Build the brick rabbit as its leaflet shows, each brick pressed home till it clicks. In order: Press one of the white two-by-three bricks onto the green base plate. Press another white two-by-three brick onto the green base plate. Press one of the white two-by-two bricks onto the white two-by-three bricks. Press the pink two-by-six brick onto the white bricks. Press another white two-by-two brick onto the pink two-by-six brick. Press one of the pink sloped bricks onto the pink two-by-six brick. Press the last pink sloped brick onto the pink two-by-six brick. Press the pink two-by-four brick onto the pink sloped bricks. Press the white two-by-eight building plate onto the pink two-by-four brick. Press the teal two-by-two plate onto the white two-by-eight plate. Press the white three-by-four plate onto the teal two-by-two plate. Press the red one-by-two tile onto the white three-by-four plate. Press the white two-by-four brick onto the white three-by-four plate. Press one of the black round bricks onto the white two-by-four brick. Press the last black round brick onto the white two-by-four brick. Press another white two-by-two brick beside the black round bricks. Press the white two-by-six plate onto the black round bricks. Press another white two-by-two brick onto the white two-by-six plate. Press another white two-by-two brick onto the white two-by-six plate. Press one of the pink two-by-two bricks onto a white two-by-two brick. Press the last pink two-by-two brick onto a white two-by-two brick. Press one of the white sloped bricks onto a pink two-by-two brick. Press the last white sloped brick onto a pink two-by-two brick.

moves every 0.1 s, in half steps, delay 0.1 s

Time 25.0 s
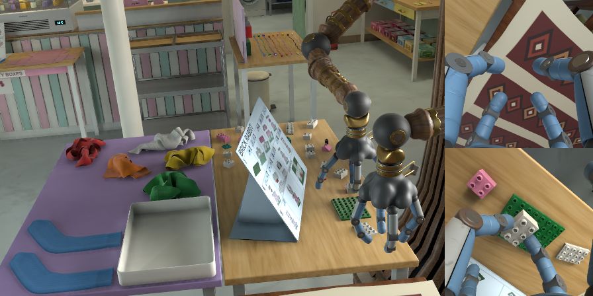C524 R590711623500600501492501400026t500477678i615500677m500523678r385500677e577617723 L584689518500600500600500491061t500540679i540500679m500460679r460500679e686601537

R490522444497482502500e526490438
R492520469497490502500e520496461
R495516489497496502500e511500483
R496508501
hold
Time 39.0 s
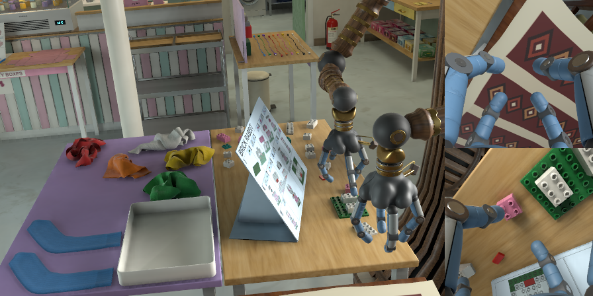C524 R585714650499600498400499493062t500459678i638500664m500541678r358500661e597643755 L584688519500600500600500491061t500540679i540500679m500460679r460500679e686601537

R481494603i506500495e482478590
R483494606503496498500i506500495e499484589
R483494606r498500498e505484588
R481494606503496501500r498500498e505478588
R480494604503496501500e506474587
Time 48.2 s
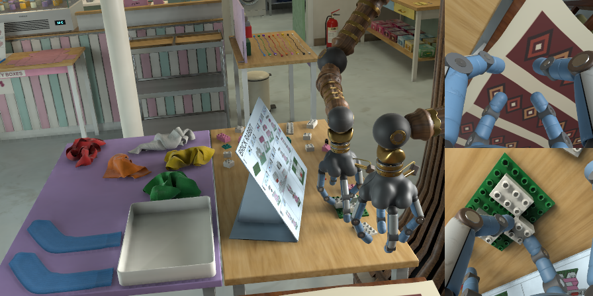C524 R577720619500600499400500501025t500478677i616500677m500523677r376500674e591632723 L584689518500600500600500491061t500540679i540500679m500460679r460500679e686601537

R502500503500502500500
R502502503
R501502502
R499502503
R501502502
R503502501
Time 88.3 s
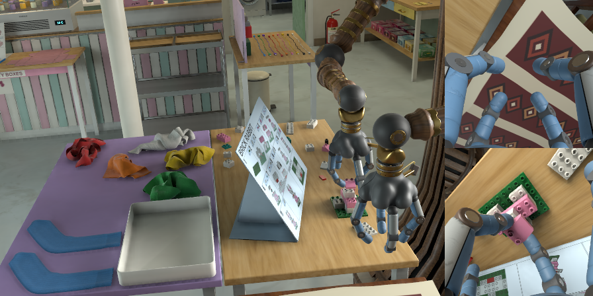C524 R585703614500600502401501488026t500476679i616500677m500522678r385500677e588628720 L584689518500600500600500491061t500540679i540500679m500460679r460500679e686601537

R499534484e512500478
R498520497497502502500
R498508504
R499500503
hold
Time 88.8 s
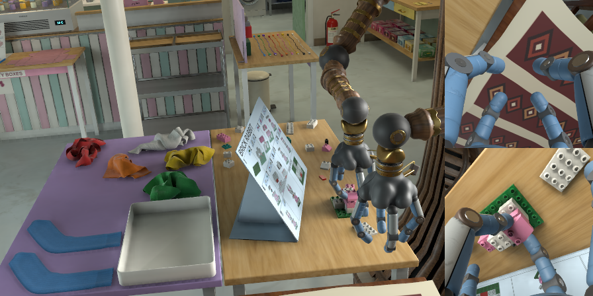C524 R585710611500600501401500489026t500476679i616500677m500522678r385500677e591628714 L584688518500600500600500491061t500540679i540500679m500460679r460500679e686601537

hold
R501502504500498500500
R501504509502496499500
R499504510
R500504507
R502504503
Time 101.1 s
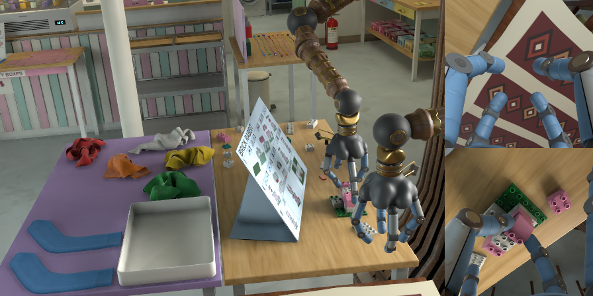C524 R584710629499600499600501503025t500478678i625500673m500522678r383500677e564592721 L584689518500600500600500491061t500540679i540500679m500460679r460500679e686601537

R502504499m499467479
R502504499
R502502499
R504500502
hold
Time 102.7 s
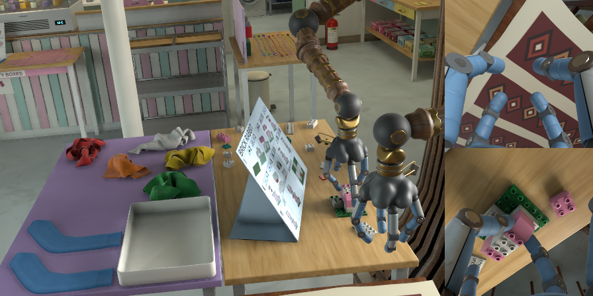C524 R584713629499600499600501503024t500478677i629500671m500522678r384500677e565594720 L585688518500600500600500491061t500540679i540500679m500460679r460500679e686601537

R502498503
hold
hold
R501498502t500517491m500474485
R501498502498500501500t500506497m500491496
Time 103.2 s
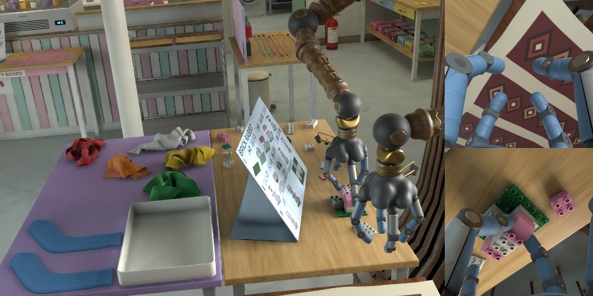C524 R584713629499600499600501503025t500478678i629500671m500522678r384500677e565594720 L584688518500600500600500491061t500540679i540500679m500460679r460500679e686601537

Rt500499500m500501500
R502496503m500501500
R502484511500502500500t500499499m500501499e496488501
R504470524500508500500t500499499m500502499e487480516
R506460553500518500500t500495500i503500498m500506500r494500497e476480544
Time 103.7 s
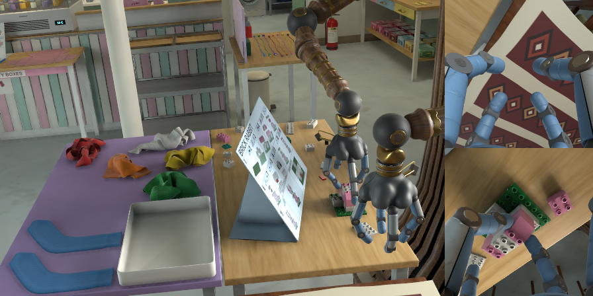C524 R584710630499600498600501502030t500475678i629500671m500525679r384500677e564593721 L584688518500600500600500491061t500540679i540500679m500460679r460500679e686601537

R510458582500526500500t500488500i508500494m500513500r483500491e472482571
R511460598500532500500t500486501i511500492m500514501r480500488e473486587
R510466606500536500500i510500492r481500488e477488594
R508472607502536499500i506500495r486500490
R506474608502536499500i505500496m500502500r491500493
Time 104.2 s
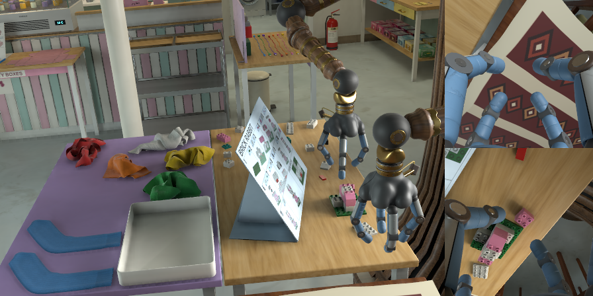C524 R586700654498600498596502474059t500460679i637500665m500539679r362500664e557588743 L584688519500600500600500491061t500540679i540500679m500460679r460500679e686601537

R506478608502538499500t500499500i505500496r495500495
R503480610502538499500r497500497e501494604
R499480608501538497500i505500496e507488605
R493482607501538497500i505500496
R489484608502538499500
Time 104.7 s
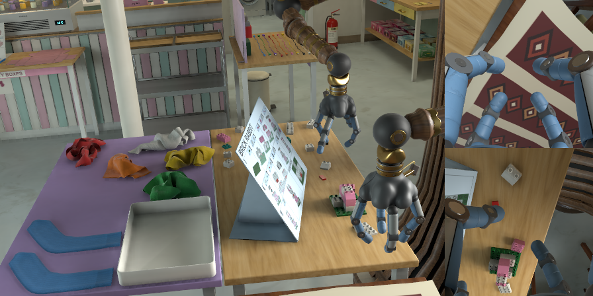C524 R587694683498600498581500441061t500459679i642500661m500540679r355500658e556586774 L584688518500600500600500491061t500540679i540500679m500460679r460500679e686601537

R486486607503538498500r499500500
R481488603502536499500
R476490599502536499500e536480599
R468494597502538499500e540476594
R459496594502538499500
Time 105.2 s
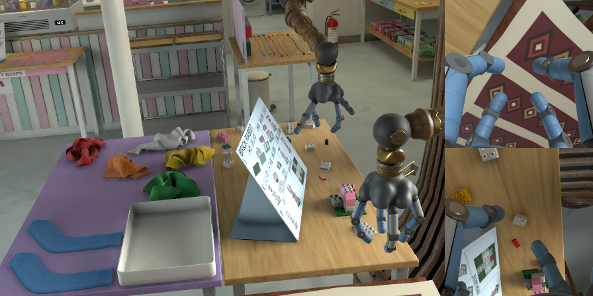C524 R581691712499600499554500416062t500459679i646500658m500540679r354500657e566583806 L584688518500600500600500491061t500540679i540500679m500460679r460500679e686601537

R454498590502538499500
R446502585500536500500
R437506579500536500500
R430510576500538500500
R423514569500538500500
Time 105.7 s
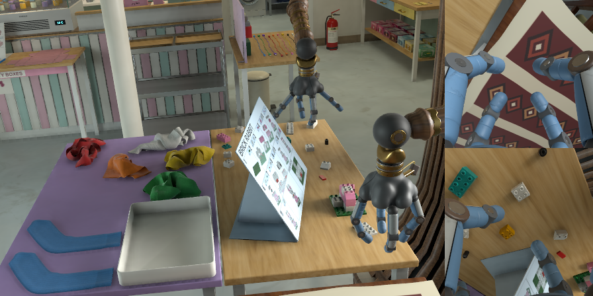C524 R566691735499600499520500402062t500459679i646500658m500540679r354500657e580578828 L584688518500600500600500491061t500540679i540500679m500460679r460500679e686601537

R418516565501538502500e520496523
R413518561501536502500
R410520559500536500500
R409522555500536500500
R407520551499536503500
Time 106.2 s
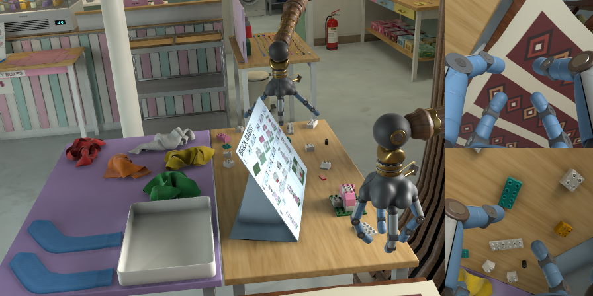C524 R542697753500600500484500401062t500459679i646500658m500540679r354500657e586579835 L584689518500600500600500491061t500540679i540500679m500460679r460500679e686601537

R406520550499536503500e492520484
R406522547501536502500e484520475
R405522545501534502500e480522470
R402522545499534503500e477524465
R404524543499536503500e472526456
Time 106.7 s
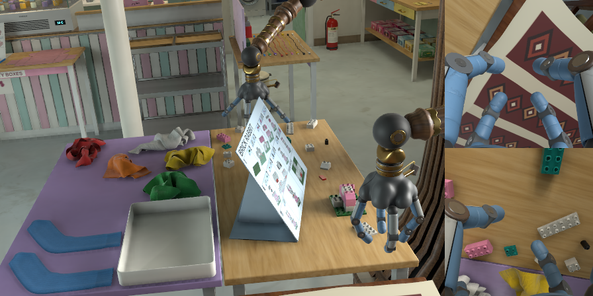C524 R515703766501600499452500413062t500459679i646500658m500540679r354500657e584585830 L584689518500600500600500491061t500540679i540500679m500460679r460500679e686601537

R405524545501536502500
R407524544501536502500
R412524541502534503500
R425524532501528504500
R442524524501522504500e468518437
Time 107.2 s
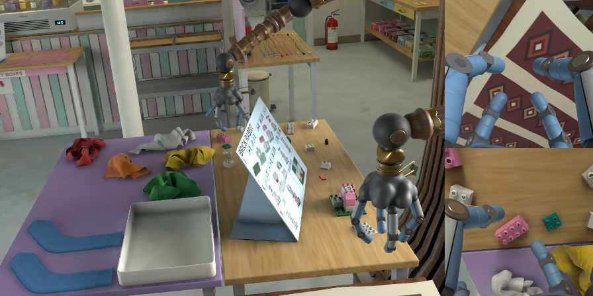C524 R489710777501600499425500434062t500459679i646500658m500540679r354500657e576593816 L584688518500600500600500491061t500540679i540500679m500460679r460500679e686601537

R463520517502514503500
R482514509
R495508503501502502500
hold
hold
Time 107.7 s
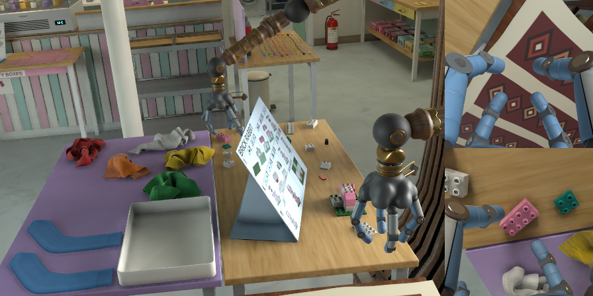C524 R481714780500600499419500441062t500459679i646500658m500540679r354500657e571596806 L584688518500600500600500491061t500540679i540500679m500460679r460500679e686601537

hold
R504512502t500503500m500497500
R504524502t500505500m500495500
R503532501m500495500
R502530503t500505500m500494500
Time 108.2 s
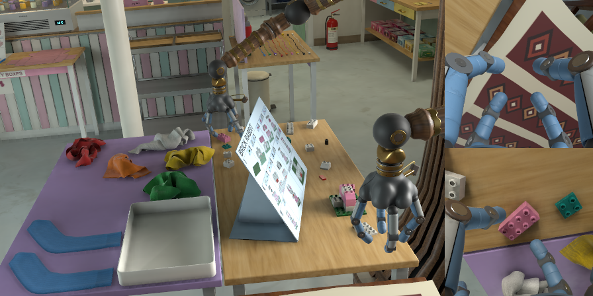C524 R481718780500600500419500441055t500463679i646500658m500537679r354500657e571598804 L584689518500600500600500491061t500540679i540500679m500460679r460500679e686601537

R506524501t500505500m500495500
R504514502t500505500m500494500
Rt500505500m500494500
R501500502t500505500m500494500
Rt500505500m500494500
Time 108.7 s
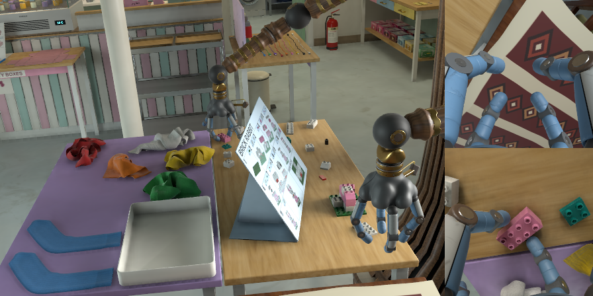C524 R482723780500600500419500441039t500470679i646500658m500529679r354500657e571601800 L584688518500600500600500491061t500540679i540500679m500460679r460500679e686601537

Rt500505500m500494500
Rt500505500m500494499
Rt500505500m500494499
Rt500503498m500495497
Rt500507496i496500504m500488494r504500503
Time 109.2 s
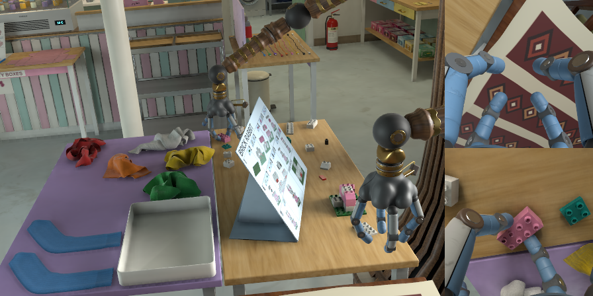C524 R481723780500600500419500441028t500476680i646500658m500524680r354500657e571601800 L584688518500600500600500491061t500540679i540500679m500460679r460500679e686601537

R504496499t500511493i493500506m500482490r508500507
R511484495i492500506m500482490
R522470493500502500500t500512494i492500506r508500506
R541462483500504500500i492500506r508500506e515472552
R564460470500506500500i492500505r508500506e519470562
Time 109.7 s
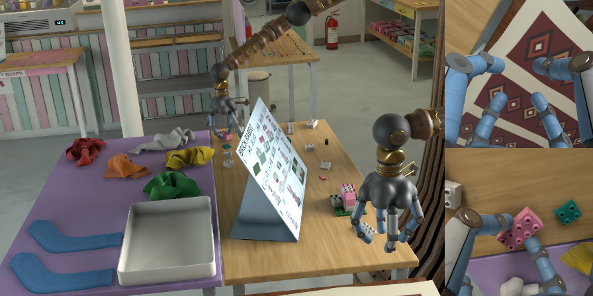C524 R485719778500600500418500442026t500477678i636500665m500522678r364500666e573599805 L584689518500600500600500491061t500540679i540500679m500460679r460500679e686601537

R579464460500506500500i492500505r508500505e525474560
R588468452499508498500i492500505e527482552
R592472447499508498500i492500505e525488541
R594476443499508498500i491500505r506500503e521492532
R590478441499508498500r507500504e517496522
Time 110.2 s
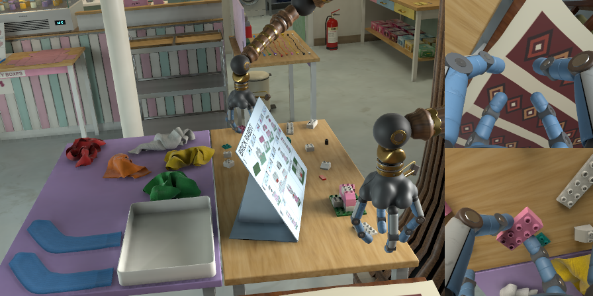C524 R505711767498600501415499447026t500477678i625500673m500522678r373500672e580592822 L585688518500600500600500491061t500540679i540500679m500460679r460500679e686601537

R589480439498508497500e513498516
R590480437498508497500i496500501r505500502
R587482436499508498500
R584482431499508498500
R583482429499508498500i499500501m500483491r503500501e495514484
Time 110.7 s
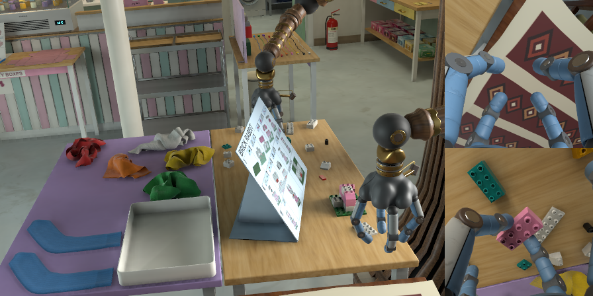C524 R531704747499600500411499455026t500477678i616500676m500522678r382500676e585592828 L584689518500600500600500491061t500540679i540500679m500460679r460500679e686601537

R578482425499508498500e487514477
R576484422499510498500e485522469
R575486420499510498500e485528462
R571486418499508498500e482530454
R567488416499508498500e478534445
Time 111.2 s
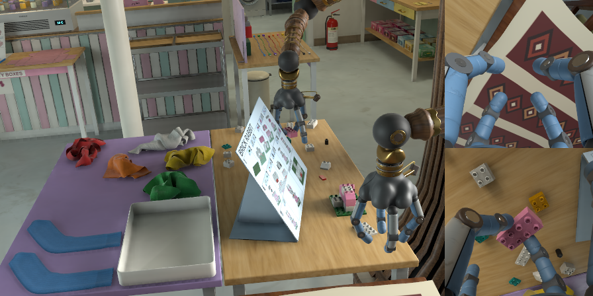C524 R552700725499600500407499463026t500477678i616500677m500522678r384500677e583597822 L584688518500600500600500491061t500540679i540500679m500460679r460500679e686601537

R562490412500510500500e477538436
R557492408500510500500e477538429
R554494407499508498500e477538422
R550498405499508498500e480540415
R545500401498510501500e483540408
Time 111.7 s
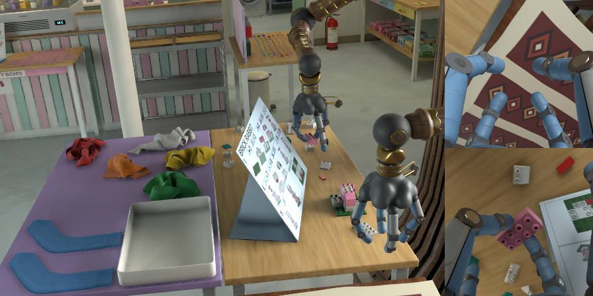C524 R568698700500600500404500472026t500477678i615500677m500522678r384500677e577607804 L584689518500600500600500491061t500540679i540500679m500460679r460500679e686601537

R540502400498510501500e486536402
R534504399498510501500e488532398
R531504398498510501500e492530396
R528504396498510501500e496526395
R523504396498510501500e499518393
